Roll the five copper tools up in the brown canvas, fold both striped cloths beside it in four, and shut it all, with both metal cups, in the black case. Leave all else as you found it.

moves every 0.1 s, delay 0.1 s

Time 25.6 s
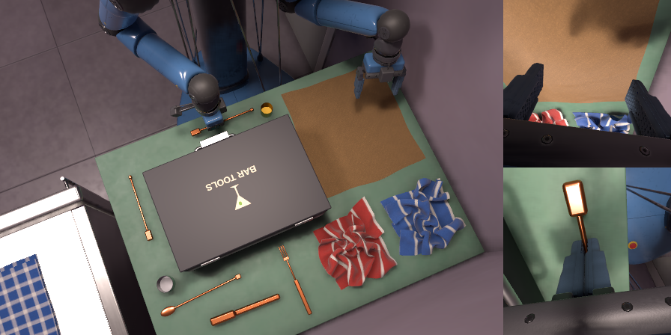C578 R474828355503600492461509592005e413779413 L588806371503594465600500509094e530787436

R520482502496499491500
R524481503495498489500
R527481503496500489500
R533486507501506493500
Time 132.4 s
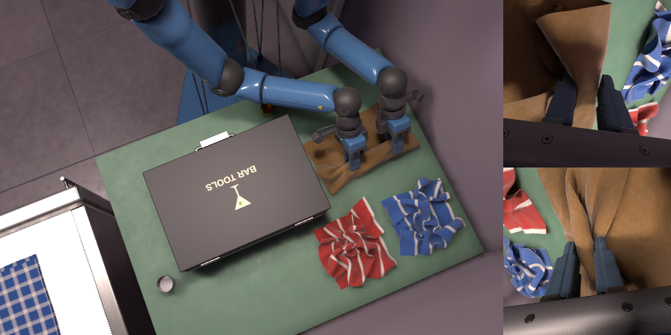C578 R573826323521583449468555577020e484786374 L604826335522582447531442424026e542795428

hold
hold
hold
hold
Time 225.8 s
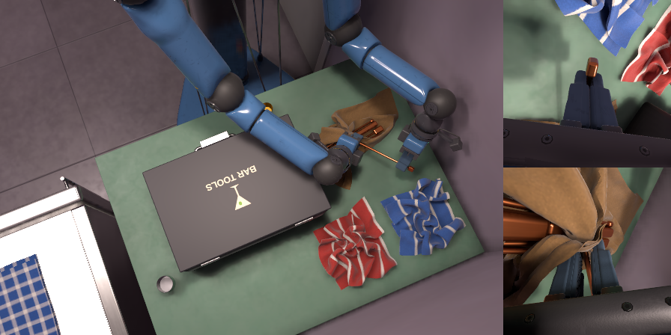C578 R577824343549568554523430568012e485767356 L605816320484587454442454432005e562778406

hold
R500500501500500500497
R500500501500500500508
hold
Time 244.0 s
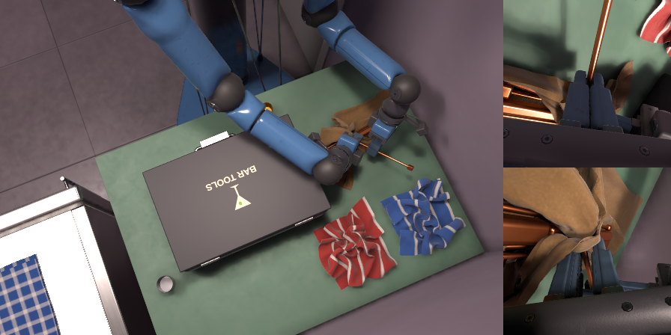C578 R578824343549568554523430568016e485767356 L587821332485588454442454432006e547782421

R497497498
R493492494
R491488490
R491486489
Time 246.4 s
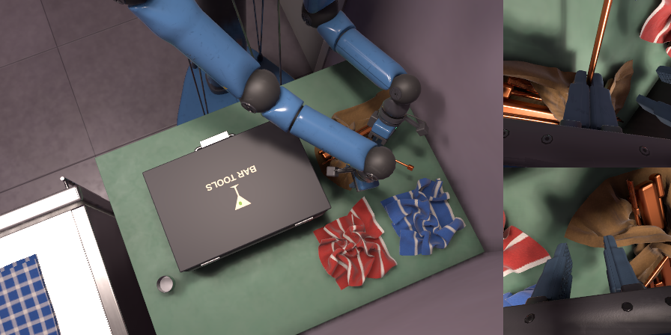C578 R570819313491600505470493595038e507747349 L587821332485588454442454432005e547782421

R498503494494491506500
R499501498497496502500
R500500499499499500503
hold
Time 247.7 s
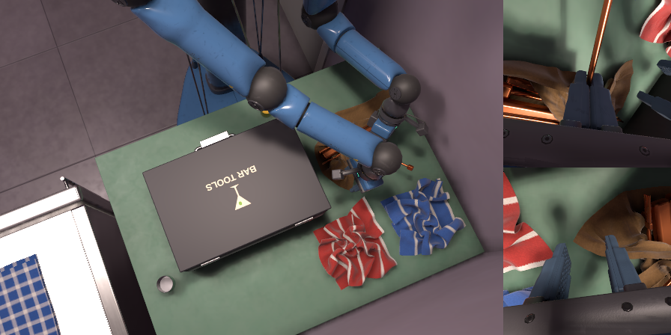C578 R570819311486599498462497592041e509749350 L587821332485588454442454432005e548785421

Re498520501 Le503517496
Re499521501 Le503518496
Re499520500 Le504519495
Re500518500 Le504518495
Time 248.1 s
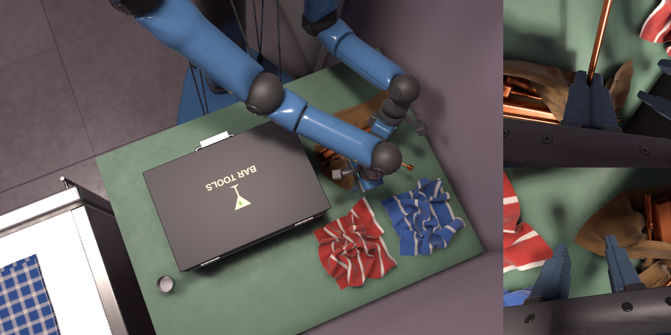C578 R570819311486599498462497592041e508758350 L587821332485588454442454432005e549793419

Re501515500 L500500500e504515495
R500500500e501511500 Le503512496
Re501508500 Le502509497
hold
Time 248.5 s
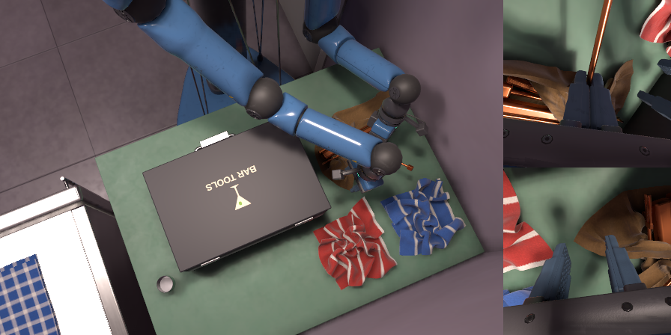C578 R570819311486599498462497592041e508764350 L587821332485588454442454432005e550799418

hold
hold
hold
R500510501
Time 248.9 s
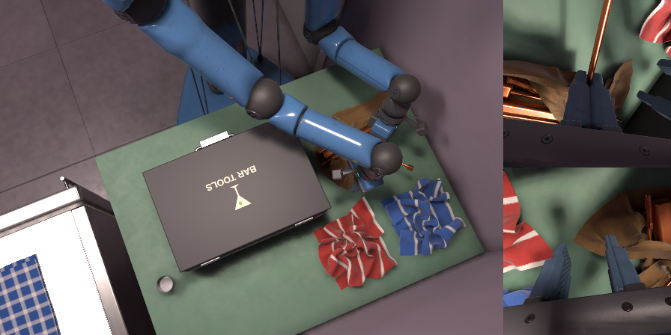C578 R570819311486599498462497592041e508764350 L587821332485588454442454432005e550799418

R500520501499500499500
R500523501
R500521501500500498500
R500516501
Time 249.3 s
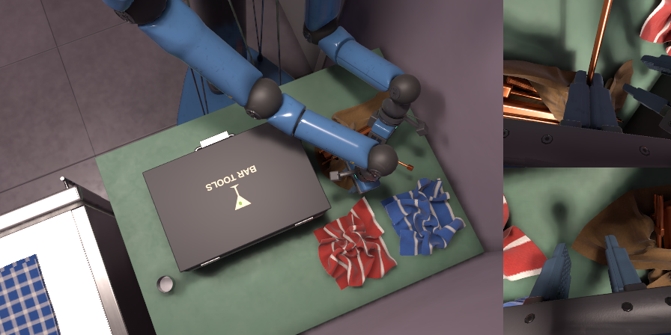C578 R570829311488599497462498592041e507765351 L587821332485588454442454432005e550799418

R499511500
R500508500
R500507500499500500495
R501505499
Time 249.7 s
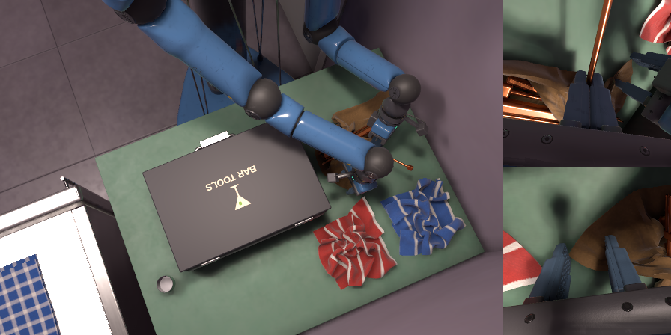C578 R570833311488599497462498592041e507765351 L587821332485588454442454432005e550799418

R501503498500500500490
R500503497
R500503497500500500496
R500503497
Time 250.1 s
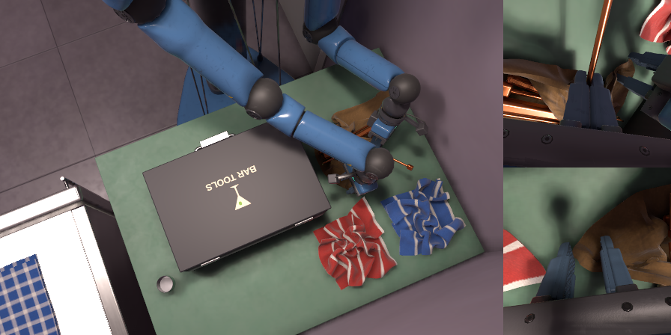C578 R571833311488599497462498592028e508763350 L587821332485588454442454432005e550799418

R500503497499500500495 L500500500
R500503497
R500503497500500501495
R501503497
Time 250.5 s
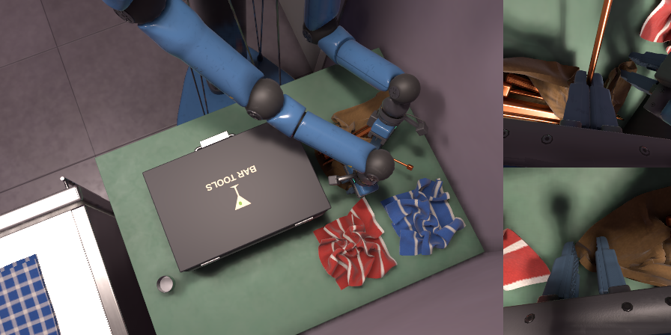C578 R571833310488599497462498592018e509762349 L587821332485588454442454432005e550799418

R501503497500500500494
R500503497
R500503497499500500494
R501503496499500500494
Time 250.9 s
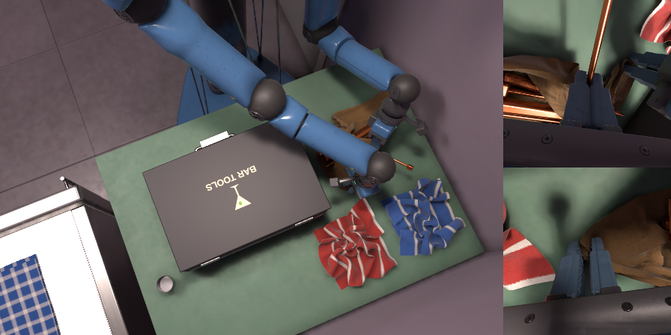C578 R572833308488599497462498592005e510760348 L587821332485588454442454432005e550799418

R501503496
R500503497
R500503498
hold
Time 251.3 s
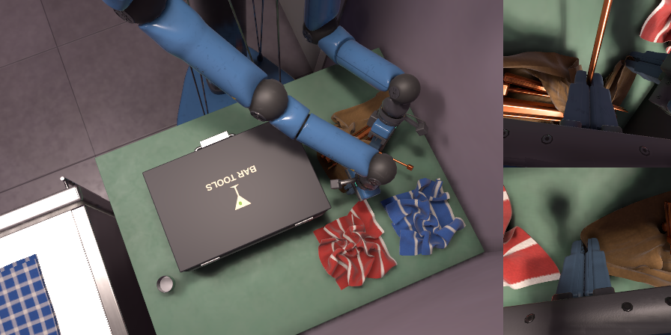C578 R572833307489599497462498592005e511758347 L587821332485588454442454432005e550799418

hold
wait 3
R499502500 L500500500
R500499500499503500500 L498500501
R501494500497506499500 L496500503
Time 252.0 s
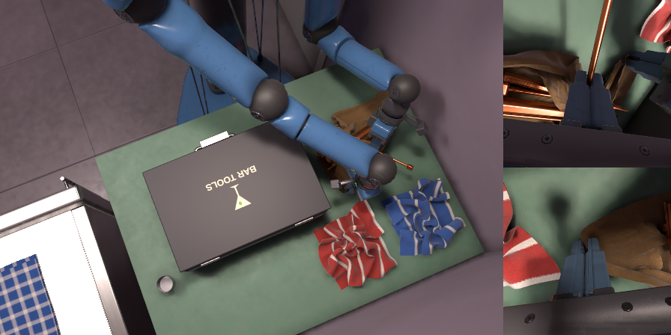C578 R572833307489599497462498593005e510759347 L587821332485588454442454432005e550799418

R501491500497507498495 L495500504
R501490501497507498500 L494500504
R501489500497507498500 L494500504
R502489500497506498500 L494500504
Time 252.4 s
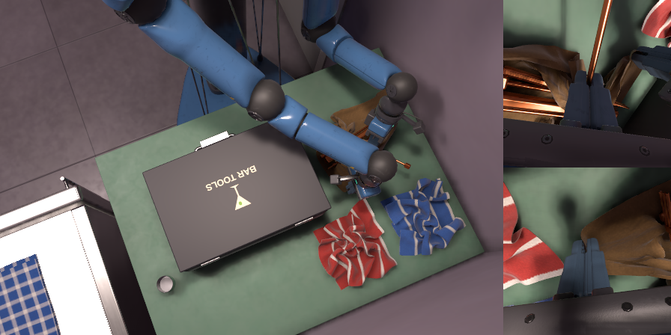C578 R573829307491599494472504596004e508763350 L584822334485588454442454432005e548799420

R502490500498506498500 L494500503
R501491500498507498500 L495501503
R501490500497507498500 L495501504
R501490500497506498500 L494500504
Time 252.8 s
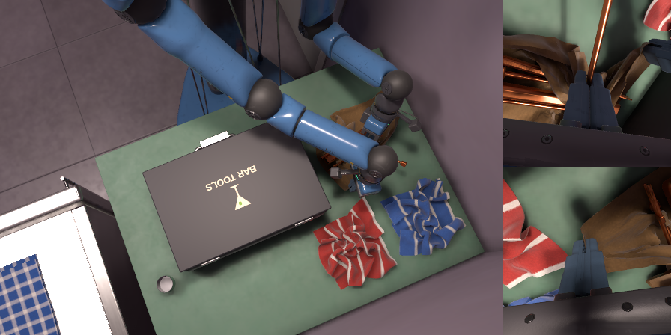C578 R574824307493599491483508598002e507765351 L582822335485588454442454432005e546799422

R501494500
hold
R500500500500501500500
R500500500
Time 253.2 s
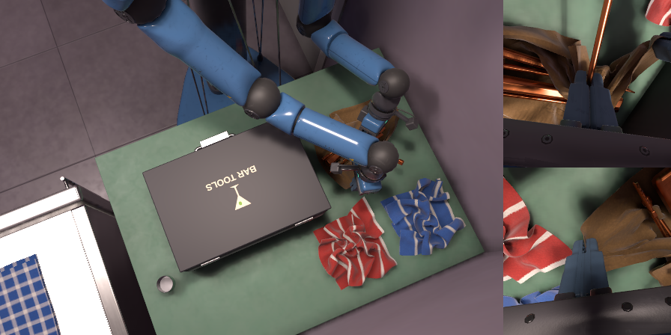C578 R574822307494599489487510599002e507766351 L581822336485588454442454432005e546799423

hold
hold
hold
hold
hold
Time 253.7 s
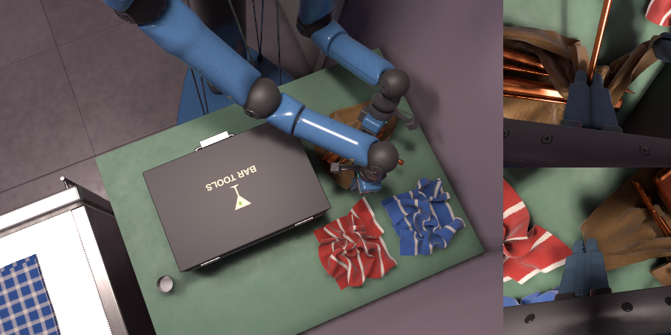C578 R574822307494599489487510599002e507766351 L581822336485588454442454432005e546799423

R501499497 L500500501
R501498494 L500500502
R502498493 L500499503
R502498493 L500499503
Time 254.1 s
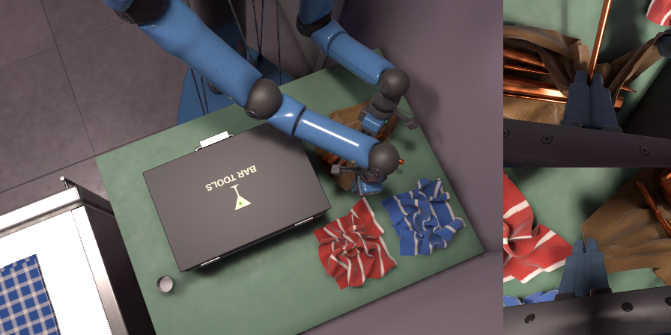C578 R574822305494599489487510599002e508764350 L581822336485588454442454432005e545799423

R502497494 L500500503
R502498494 L500500503
R502498493 L500500503
R502497492 L500499504
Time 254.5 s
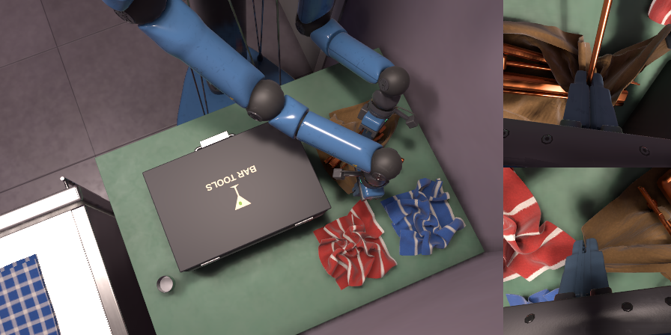C578 R575821303494599490487509599002e509761348 L581822337485587454443454432005e545799424

R501497491 L499499505
R501498493
R501498494 L500500503
hold
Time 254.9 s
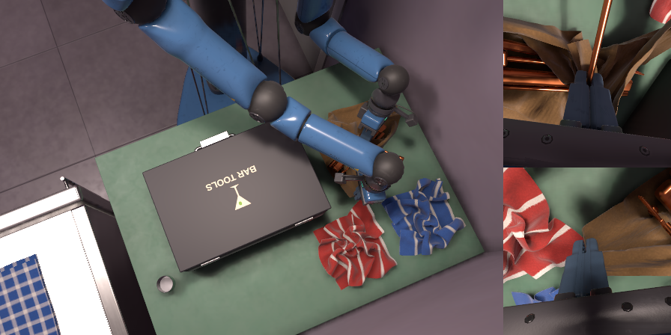C578 R576821300494599489487510599002e510759346 L581822338485587454443454432005e544799425

hold
hold
hold
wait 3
R500499501501493500500
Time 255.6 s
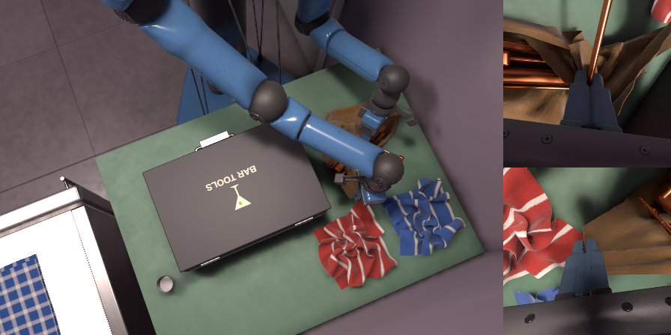C578 R576821300494599489487510599002e510759347 L581822338485587454443454432005e544799425

R501499501502486501500
R501500501503484501500
R500500502503484501500
R500499502503484501500
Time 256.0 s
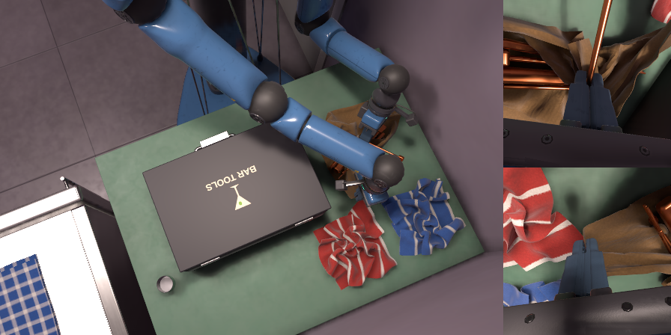C578 R576821301495600492465506593002e510758346 L581822338485587454442454432005e544799425

R501499502503483501500
R501499502503483501500
R500499501503485501500
R500499501502491501500
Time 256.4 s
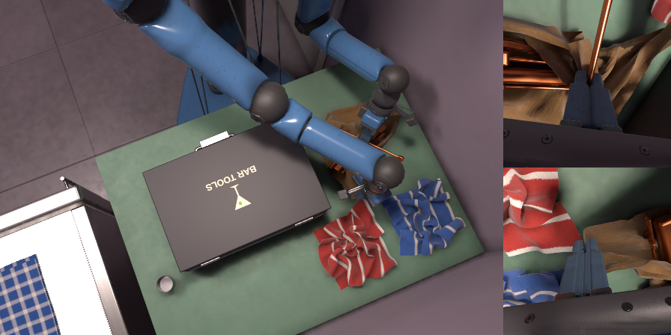C578 R576820301495600496443501582002e511756345 L581822338485587454442454432005e544799425

hold
hold
hold
hold
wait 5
